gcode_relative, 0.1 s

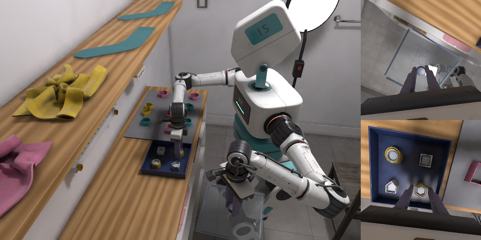R 433 -20 25, 0 0 -100, -35 -94 0, 51. L 321 440 168, -1 0 -100, 25 -97 0, 29. Base. Camera 567 983 985, -12 -79 -60, -99 17 -3

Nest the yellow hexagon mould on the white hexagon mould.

T1 G91 G1 X-0.1 Y-0.5 Z4.3 A0.0 B0.0 C0.0 S52.8
T2 G91 G1 X0.0 Y0.0 Z0.0 A0.0 B0.0 C0.0 S18.9
